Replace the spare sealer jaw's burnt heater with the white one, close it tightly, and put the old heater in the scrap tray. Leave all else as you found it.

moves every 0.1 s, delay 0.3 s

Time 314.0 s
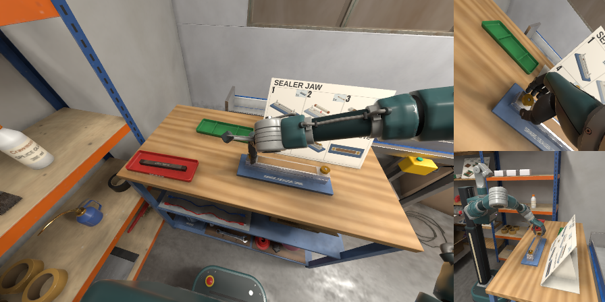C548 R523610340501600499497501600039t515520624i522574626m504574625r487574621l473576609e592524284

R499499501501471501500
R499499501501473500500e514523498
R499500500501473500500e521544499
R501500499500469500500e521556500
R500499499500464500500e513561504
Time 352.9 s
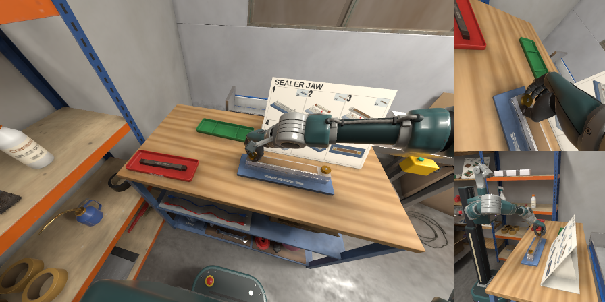C548 R524610341500600500455500590023t515528624i521567626m504565626r488563622l472566610e602530278

R499500499500504500500t503524491
R499499499500506500500t503524491i499484495m500492497r500498500l500498500
R498499499500509499500t503523492i499483495e496498504
R498500499500510499500
R499499500500510500500t505525491m501491497
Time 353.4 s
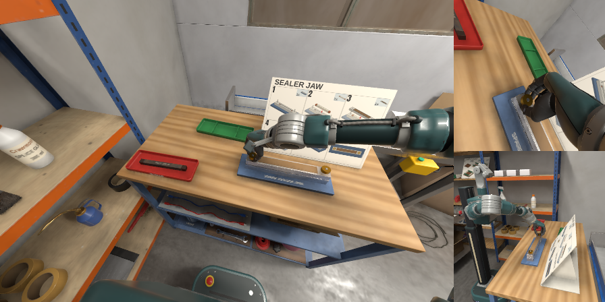C548 R524610340500600500460500592020t515530623i522566625m504564625r488559622l472562610e601530278

R499499500500510500500t506529488i498481493m501490496
R499499500500510500500t508532486i498479492m501489495
R499499500500511500500t509533485m500488495
R500499500500511500500
R500499500500510499500t511532486i499480493
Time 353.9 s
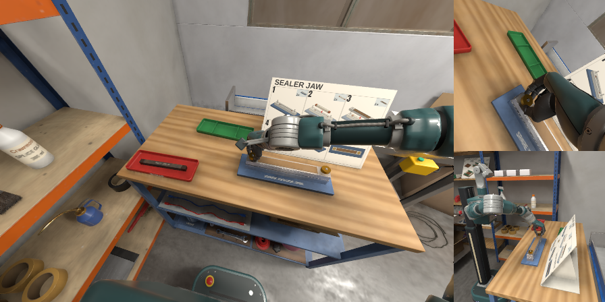C548 R524610340500600500476500597019t512530623i522565625m504564625r488558622l472560610e600530280

R500499500500510499500t512530488i499481494m501489496e494497505
R500499500500508499500t512528489i498483494m501490496
R499499500500506500500t513526490i497484494
R499500500500504500500t513523491i497486495m500491496
R499500499500499500500t514522493i497487496m500491497
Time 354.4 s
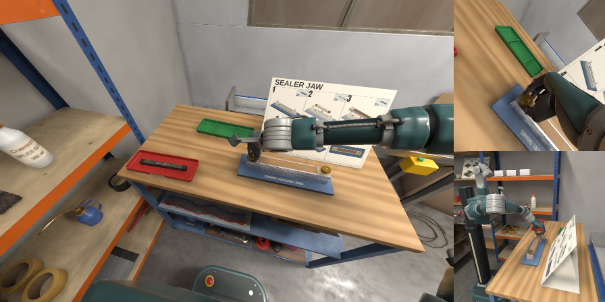C548 R524610340500600500492500600018t510530623i523564626m504564625r488558622l472560610e598530282

Rt514523492m500492497
Rt514523492
Rt514523492
hold
Rt511516495i499490497m501495498
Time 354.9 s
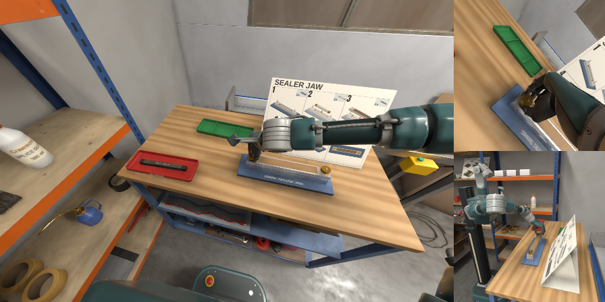C548 R524610340500600500493500600020t511530623i521565626m503563625r488558622l472560610e597530282

R499499499t503505499i500497499m500498499
Rt500499500i500501500m500501500r500501500l500501500
Rt500499500i500501500m500501500r500502500l500502500
Rt500498500i499502500m500502500r500503500l500503500
Rt501498500i500502500m500502500r500503500l500503500
Rt502494500i500505500m500506500r500508500l500508500
Rt503489501i500510500m500511500r500515500l499515500
Rt503486501i499514500m500515500r500519500l499517500
Rt503484501i499516500m501517500r500516500l499521499
Rt502487500i500512499m501513499r500516500l501513499
hold
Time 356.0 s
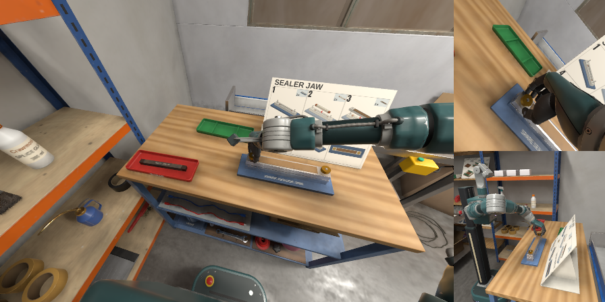C548 R524610340500600500494500600039t512520624i522575626m503574626r488571622l472573610e597530282

Rm500503500l501502500
Ri500501500
R499497499
R499488499l500501500
R498477499500499499500
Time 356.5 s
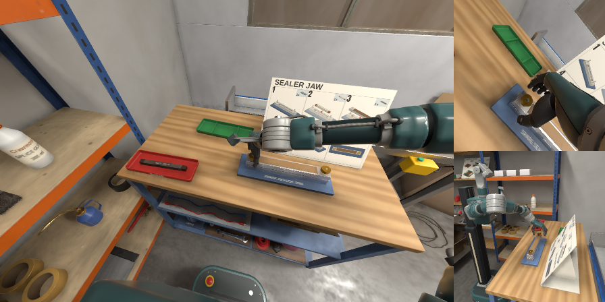C548 R524610340500600500494500600069t515505624i521589625m504589625r488589622l472589609e597530282

R496466498500494497500
R493462495499487494500e496474490
R488467492498476489500
R484476489498466484500
R482483487500460481500
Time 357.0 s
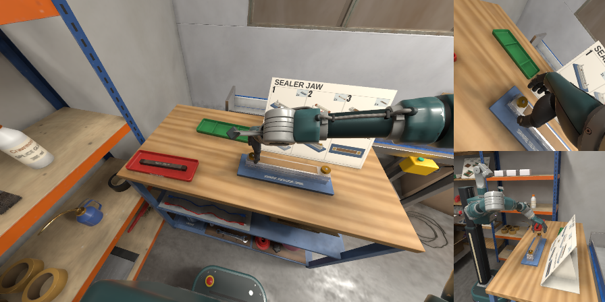C548 R524602340501600500491500600070t515504624i521590625m504589626r488590622l472591609e597526280

R482484486503458482500e492487498
R482485485506458482500e494488497
R483485484508458483500e497490495
R484486484510458484500e501494494
R485486484511457486500e506497492
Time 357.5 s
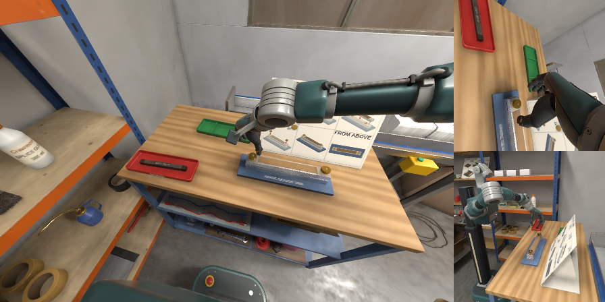C548 R518590335526596508440510579070t515504624i521590625m504589626r488590622l472591609e593516278

R486486484513457488500e511501490
R487487484514456490500e515505488
R487487484516456492500e519510487
R488487485517456495500e522515487
R489488486517457497500
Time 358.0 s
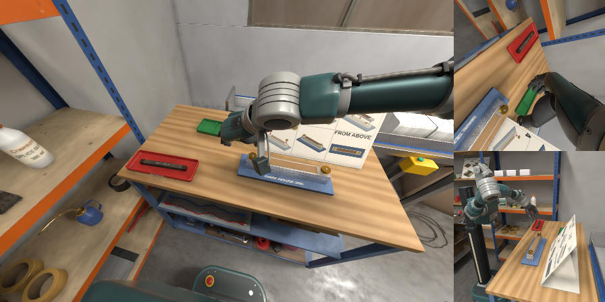C548 R511582329529583547405521522070t515504624i521590625m504589626r488590622l472591609e594512275

R491489489515459499500
R492491492512467500500
R494494495509477501500
R496497497
R498499498501496500500
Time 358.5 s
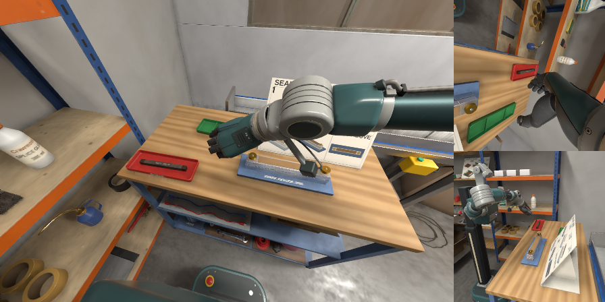C548 R504575323487564576415532459070t515504624i521589625m504589626r488590622l472591609e604520269

hold
hold
hold
hold
hold
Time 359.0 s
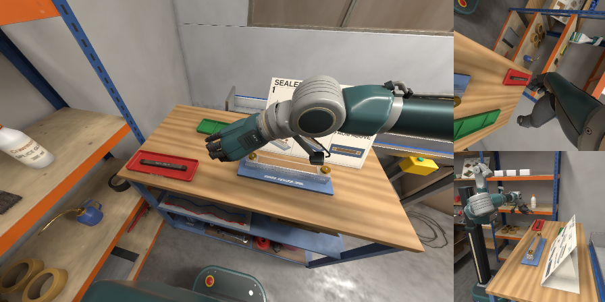C548 R502573322470557576424534444070t515504624i521589625m504589626r488590622l472591609e608527269

hold
hold
hold
hold
hold
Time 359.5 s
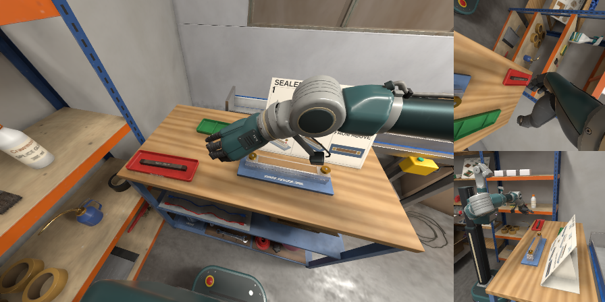C548 R502573322470558576424534444070t515504624i521589625m504589626r488590622l472591609e608527269

hold
hold
hold
hold
hold
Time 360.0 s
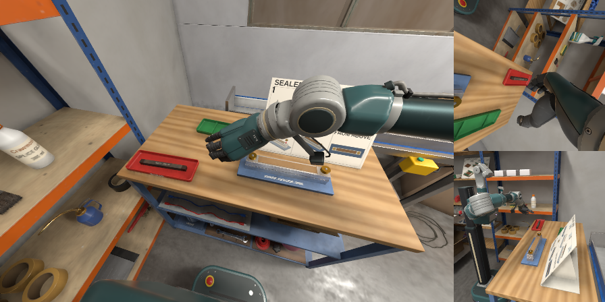C548 R502573322470558576424534444070t515504624i521589625m504589626r488590622l472591609e608527269

done
